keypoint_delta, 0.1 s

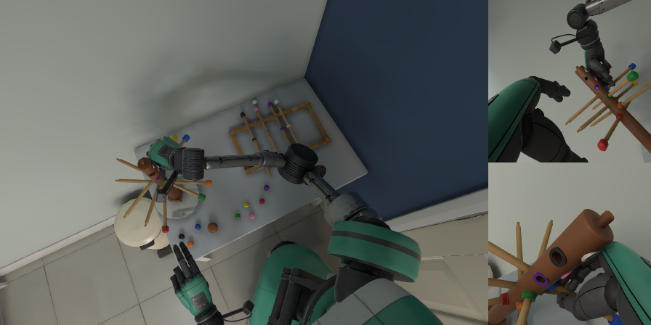R -244 799 285, -14 99 9, -82 -16 55, 6, tips 15 34 125, 24 56 126, 6 56 126, -10 41 61, -21 38 56. L -169 828 17, -52 47 72, 12 87 -48, 96, tips 15 12 123, 23 -106 124, 6 -106 125, -10 -40 66, -22 -39 60. Base. Camera 1079, -1 94 34, 100 1 0

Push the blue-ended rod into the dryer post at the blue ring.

R500500500497499502504501497t500500500i500498500m500499500r500500500l500500500 L500500500t500500500i499500500m500500500r500500500l501500500
